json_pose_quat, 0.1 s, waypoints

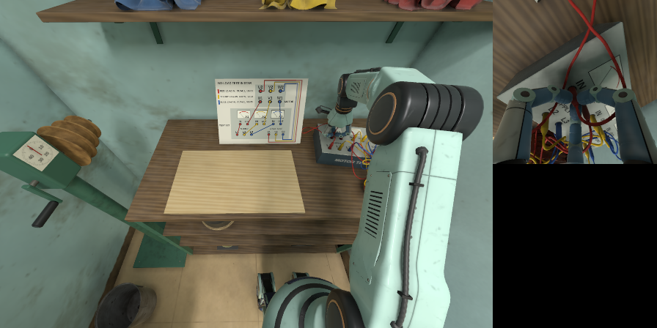R 608 -197 998, 9 -19 -98, 37 -90 21, 7, tips 0 -13 131, 10 7 131, -9 6 131. Base. Camera 46 210 1521, 60 -1 -80, -1 -100 0
{"arm": {"position": [0.608, -0.197, 0.998], "rotation": [0.103, 0.975, 0.193, 0.025], "gripper": 0.007, "thumb": [0.000, -0.013, 0.131], "index": [0.010, 0.007, 0.131], "middle": [-0.009, 0.006, 0.131]}, "base": [0.000, 0.000, 0.000]}

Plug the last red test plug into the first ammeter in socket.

{"arm": {"position": [0.608, -0.199, 0.993], "rotation": [0.108, 0.975, 0.193, 0.022], "gripper": 0.000, "thumb": [0.000, -0.015, 0.135], "index": [0.009, 0.005, 0.132], "middle": [-0.008, 0.005, 0.132]}}
